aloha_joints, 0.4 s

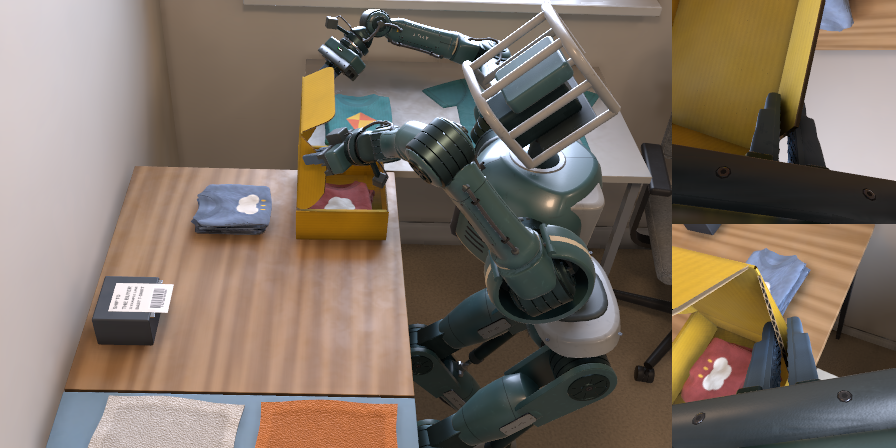R joints 109 100 -90 106 -63 60 -29, 442 -430 240, 67 45 -58, 55 -84 -1, 8. L joints 143 -4 -119 109 60 -38 108, 442 -160 241, 69 -49 -53, 58 82 0, 8. Torso joints 259. Base. Camera 432 1168 1220, -3 -75 -66, -100 1 3
[2.488, -0.070, -2.074, 1.902, 1.042, -0.659, 1.888, 0.08, 1.895, 1.743, -1.563, 1.858, -1.096, 1.052, -0.502, 0.07, 0.259, 0.000, 0.000, 0.000]

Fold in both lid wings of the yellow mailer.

[2.515, -0.160, -2.034, 1.865, 1.117, -0.755, 1.943, 0.25, 1.886, 1.797, -1.536, 1.995, -1.207, 0.998, -0.321, 0.24, 0.258, 0.000, 0.000, 0.000]
